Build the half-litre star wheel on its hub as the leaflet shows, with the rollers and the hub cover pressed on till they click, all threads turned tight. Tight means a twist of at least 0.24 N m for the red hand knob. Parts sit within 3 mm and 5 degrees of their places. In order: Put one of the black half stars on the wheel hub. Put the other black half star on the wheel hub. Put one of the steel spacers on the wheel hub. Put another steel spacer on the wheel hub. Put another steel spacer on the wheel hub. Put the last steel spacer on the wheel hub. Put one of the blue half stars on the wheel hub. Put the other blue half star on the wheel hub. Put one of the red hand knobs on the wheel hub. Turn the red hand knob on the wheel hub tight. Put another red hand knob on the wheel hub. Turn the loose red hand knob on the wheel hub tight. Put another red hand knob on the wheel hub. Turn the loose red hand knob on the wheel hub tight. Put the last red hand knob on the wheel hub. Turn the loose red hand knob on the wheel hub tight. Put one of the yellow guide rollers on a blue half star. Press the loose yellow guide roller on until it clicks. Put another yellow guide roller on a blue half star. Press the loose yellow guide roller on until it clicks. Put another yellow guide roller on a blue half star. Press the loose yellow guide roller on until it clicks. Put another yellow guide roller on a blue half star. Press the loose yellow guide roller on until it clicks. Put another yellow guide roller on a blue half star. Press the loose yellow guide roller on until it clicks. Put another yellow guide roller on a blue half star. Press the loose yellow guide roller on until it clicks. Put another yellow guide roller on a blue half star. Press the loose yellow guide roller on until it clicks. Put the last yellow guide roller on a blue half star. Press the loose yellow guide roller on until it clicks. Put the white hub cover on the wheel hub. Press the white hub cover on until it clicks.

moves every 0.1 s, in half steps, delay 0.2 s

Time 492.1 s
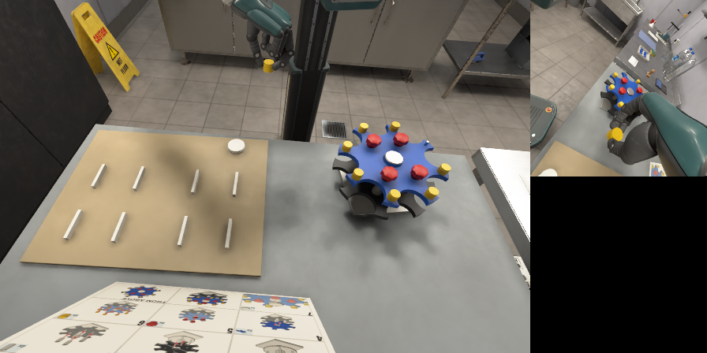C554 R506578380500600500600500494014t515532624i524559625m507562625r490543556l478542551e432549439

R502516501e505516504
R502504501
hold
hold
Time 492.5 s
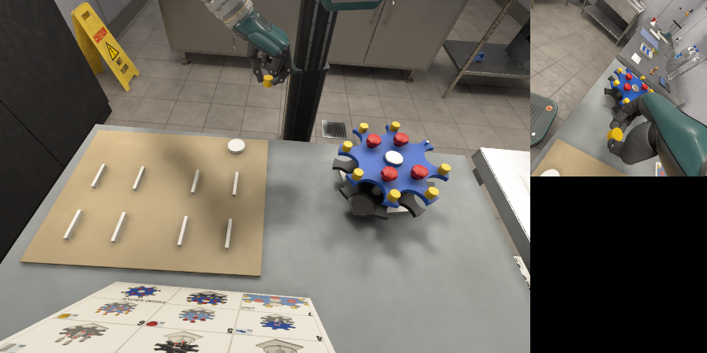C554 R506583380500600500600500494014t515532624i524559625m507562625r490543556l478542551e432551440

hold
Re504518500
Re508532497
Rt503513496m500494497e510542497
R504500501500498500500e513548494
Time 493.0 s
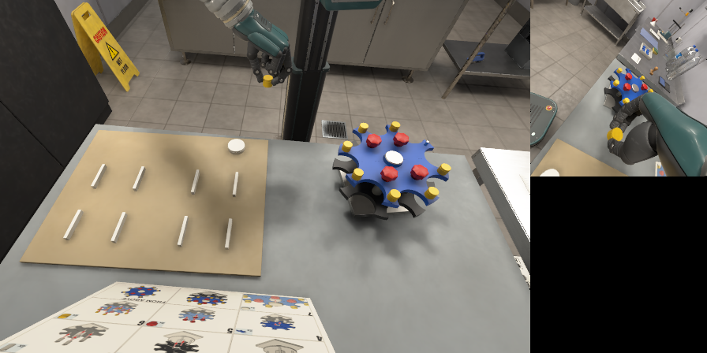C554 R506583380500600500600500494014t515532624i524559625m507562625r490543556l478542551e432552440

Re516554491
Re519556490
Re521558491
Re529566485
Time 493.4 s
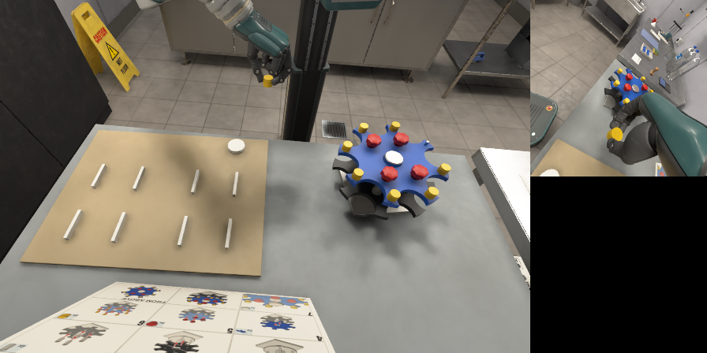C554 R506583380500600500600500495014t516532624i524559625m507561624r490543556l478542551e435561438

Re535570481
R504498501e538570478
Re541568477
R504500501e540558479
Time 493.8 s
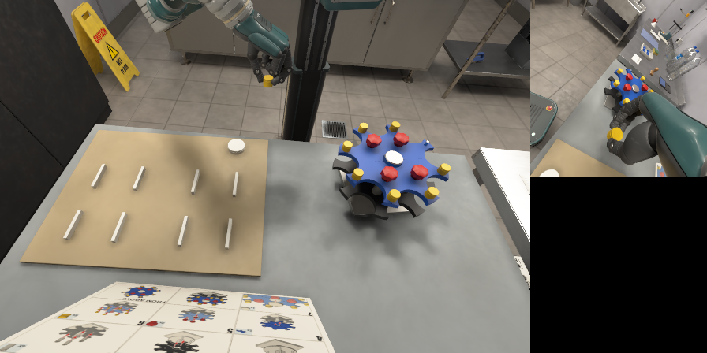C554 R506583380500600500600500494014t516532624i524559625m507561624r490543556l478542551e440574435

Re524532488
R503500503
hold
hold
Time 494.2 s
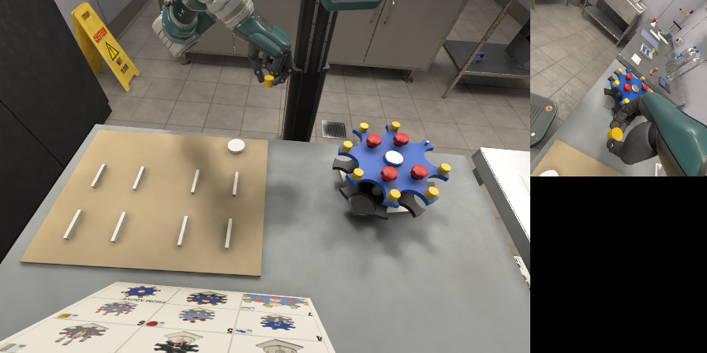C554 R506583380500600500600500494014t516532624i524559625m507561624r490543556l478542551e447585431

hold
R508488501e491486495
R519480501t501513496m499495498e483472487
R545484494500498500500e483464472
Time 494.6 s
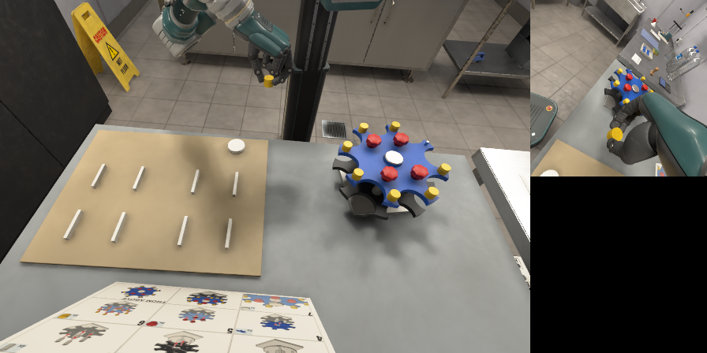C554 R506583380500600500600500494014t516532624i524559625m507561624r490543556l478542551e447585431

R573496489
R592508488
R603514488
R611520485
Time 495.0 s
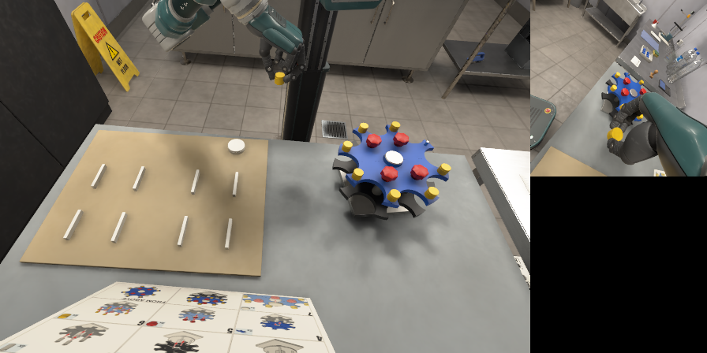C554 R514581379500600500600500495014t515532624i524559625m506562624r490543556l478542551e444577425

R624524483498498499500
R635528483
R639528485500498500500
R638530487501498498500e619556424
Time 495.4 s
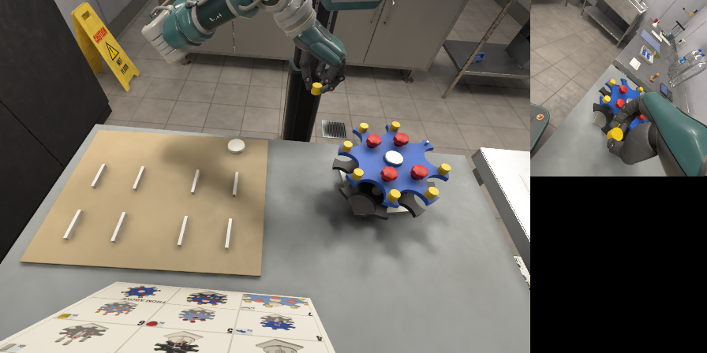C554 R535585375499600500600501495014t515532624i524559625m506562624r490543556l478542551e451578407

R636530486499498497500e622548438
R636532486498498499500e620538450
R634532485e617528457
R634534485498498499500e615522467
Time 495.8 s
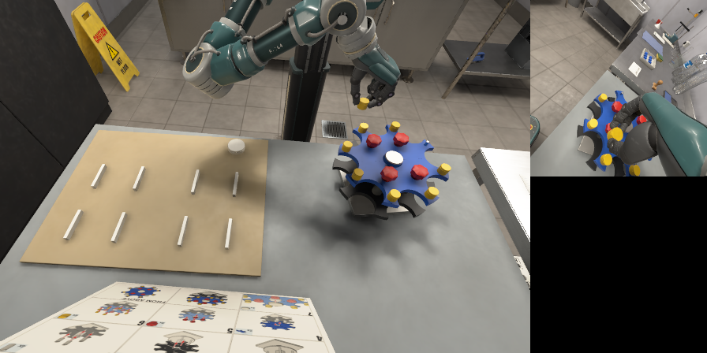C554 R566593371500600501600500497013t515532624i524559625m506562624r490543556l478542551e482590387

R634536485
R627538487
R614540488
R586538493498498499500
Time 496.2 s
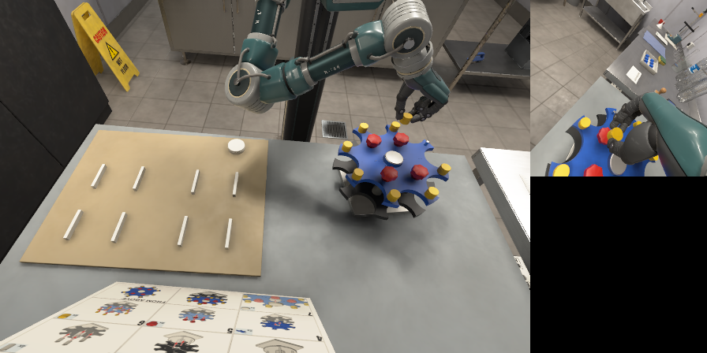C554 R590599368499600501600501498013t515532624i524559625m506562624r490543556l478542551e500593382

R551534496
R522524500
R506512502
R503502503499500497500
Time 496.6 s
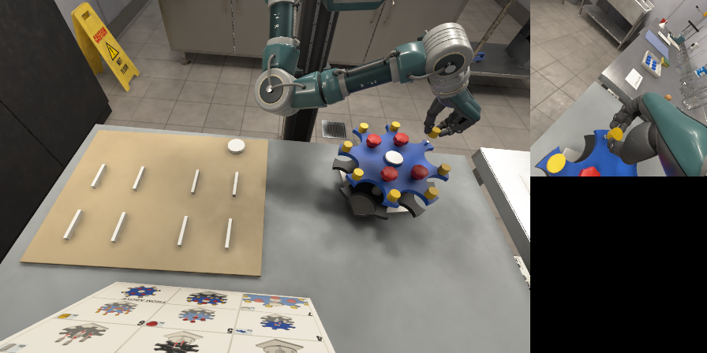C554 R607607365499600501600501499013t515532624i524559625m506562624r490543556l478542551e514594381

hold
hold
R500506504
R500510506
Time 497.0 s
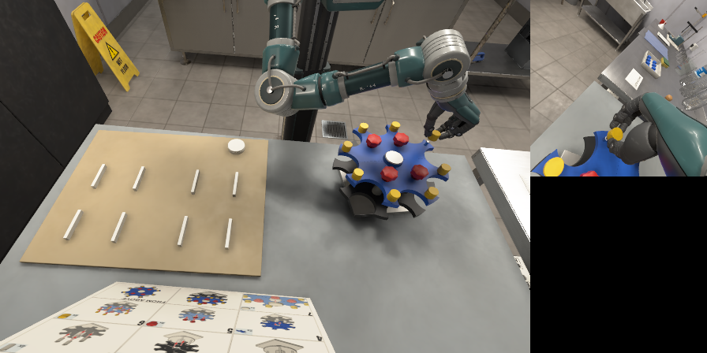C554 R608609365500600500600500499013t515532624i524559625m506562624r490543556l478542551e514595381

R500512504
R501512503
R501512503
R501510503
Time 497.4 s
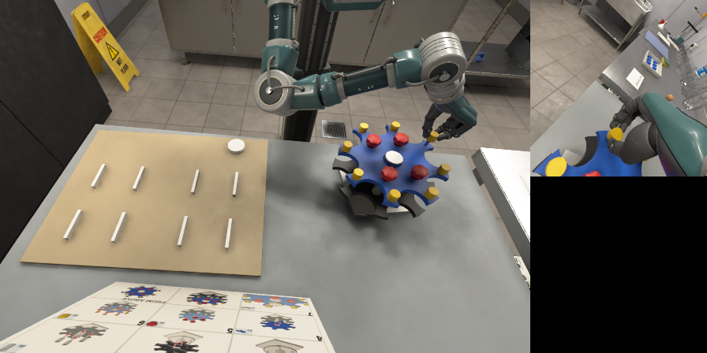C554 R608610366500600500600500499013t515532624i524559625m506562624r490543556l478542551e513596382

R502510501
R501512503
R501514503
R501516503t500513496i498492497
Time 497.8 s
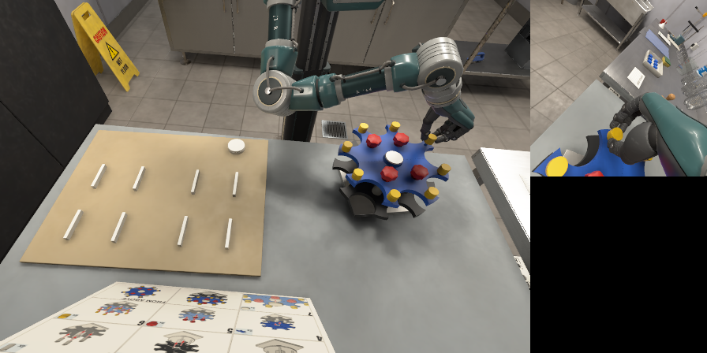C554 R608612366500600500600500499013t515532624i524559625m506562624r490543556l478542551e512596383

R502518501
R502518501
hold
Ri499494498m500496499
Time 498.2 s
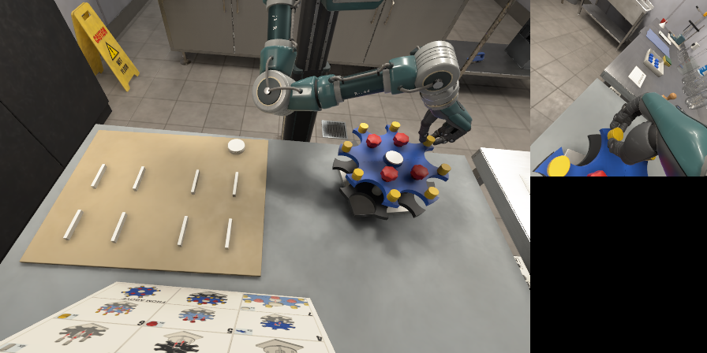C554 R608615366500600500600500499013t515532624i523559625m506562624r490543556l478542551e512597384

hold
hold
Rt500507498i499497499m500498499
Rt500499500i499500500m500500499
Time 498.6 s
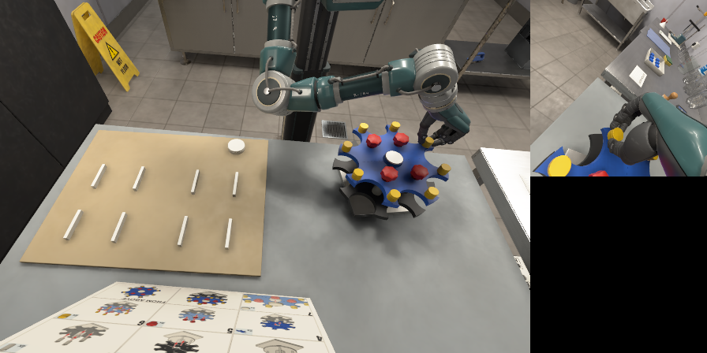C554 R608615366500600500600500499013t515532624i523559625m506562624r490543556l478542551e512597384

R504498501i500501500m500501500
R502496501t500499500i500502500m500502500
R501486503t500499500i500502500m500503501
R503474503501500498500t500498500i500503500m500503500
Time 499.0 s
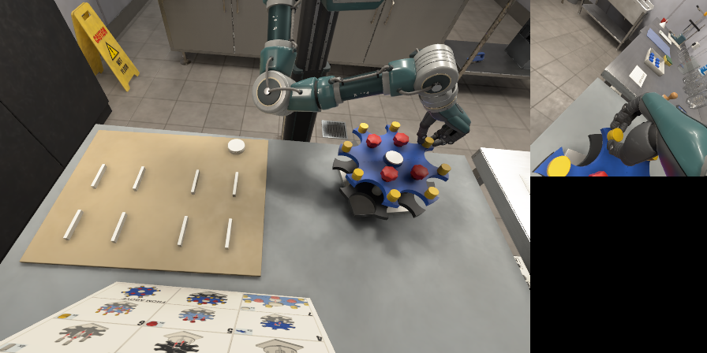C554 R608615366500600500600500499017t515529624i523560625m506563624r490543556l478542551e512597384

R509468504500500494500t500494500i500508500m500506500r500498504l500498503
R516472502500500489500t500495500i501507500m500505500r500499503l500499503
R523482500498500482500r500498507l501498506
R528494500499500480500i501502501m500501501l500499504
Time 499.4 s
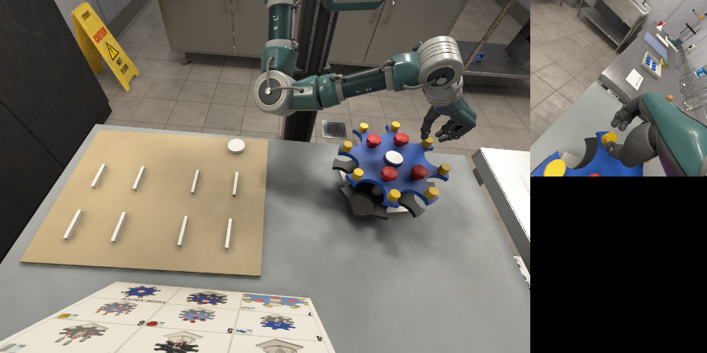C554 R609611366503600500600497499026t515526624i523566625m506567624r490542558l478541552e513596383

R521508502499500487500r500500504l500500503
R510514502i500501500r500500502l500500502
R503522503r500500502
R501528503
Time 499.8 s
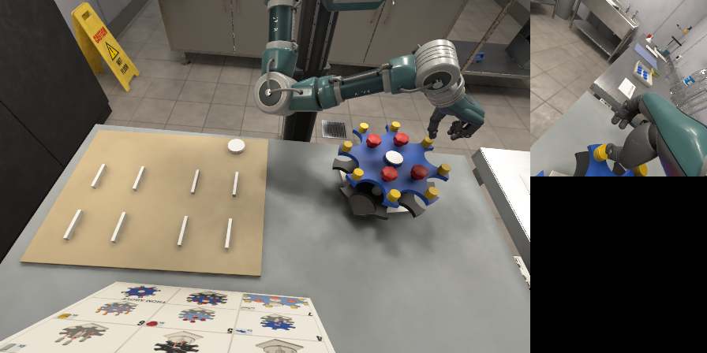C554 R614610365514599500599486499031t515524624i524569626m506570625r490541564l478540557e513598385

R499536502r500500502l501500501
R502544501
R504546501
R506544502502500501500t500496502l500499501
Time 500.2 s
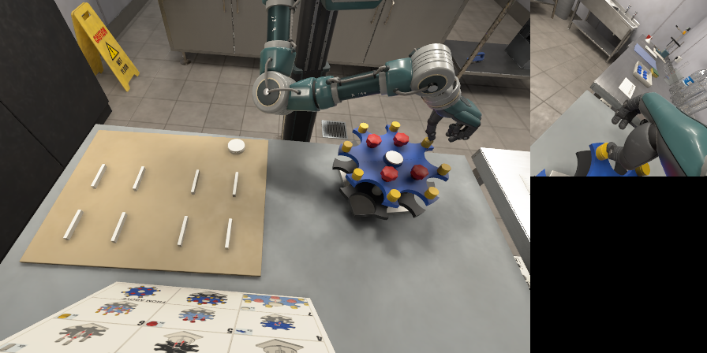C554 R613611365514599499599486499028t515526623i524570625m506570625r490541566l479540559e513599386

Rt500495503
Rt501494503
R504542501t501489503i500504500m500505500
R504530501t501482502i500510500m500510500
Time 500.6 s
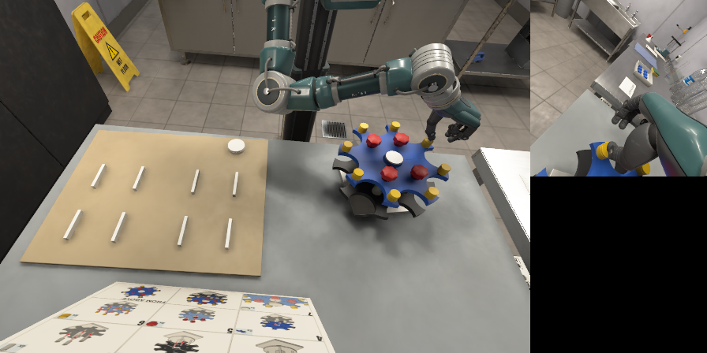C554 R613611365514599499599486499028t515526623i524570625m506570625r490541566l479539560e513599386

R504510501t502474501i500515500m500515500
R499474502t502466500i500516500m500515500
R488438504501498498500t502465499i500510500e489474474
R464424510499490497500t500486498e468458462
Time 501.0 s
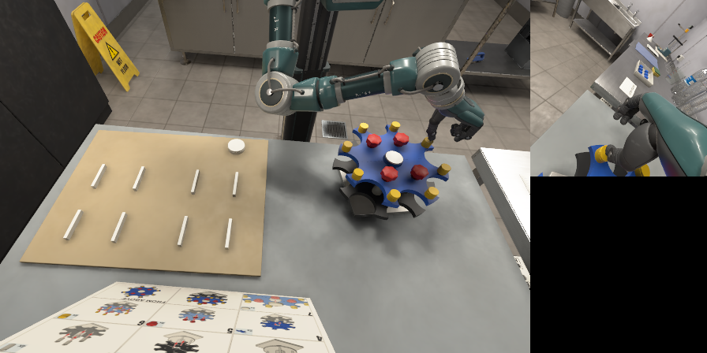C554 R614610365512599500599488499063t516507625i524585625m506584626r490541566l478539560e514598384

R439442515500482500500t499506500m500502500e447462471
R405474519501474503500t499513501
R382498523501466503500
R366516526500460504500
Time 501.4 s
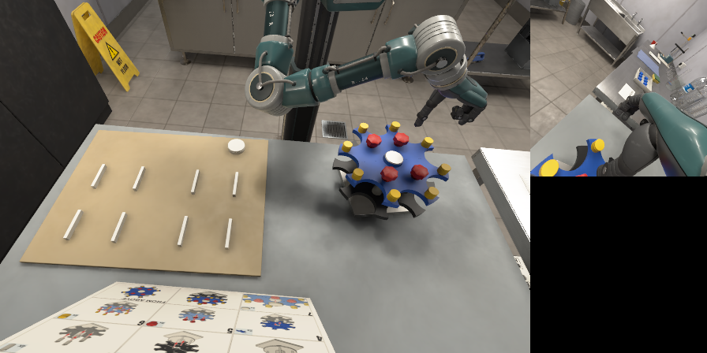C554 R605599367513599501599487507078t516497624i524589625m506589625r490541566l478539560e508592379

R362524524499458504500t500502500
R362530524499458504500
R361534526498458506500
R361536526500458506500
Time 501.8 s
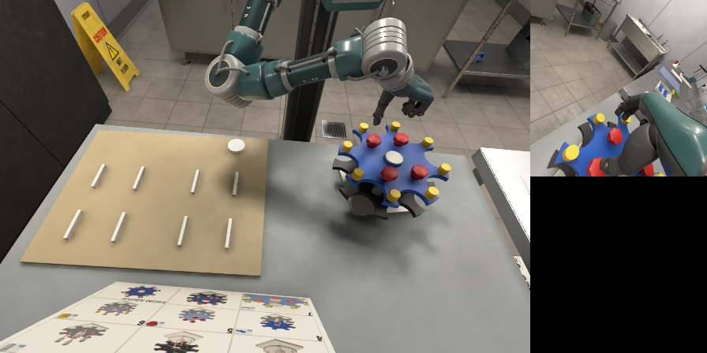C554 R577601371510599503593489534071t515503624i524589625m506590625r490541566l478539560e486590384

R364538525500458506500
R364540525499460504500
R364542525499460504500
R363544527496460505500
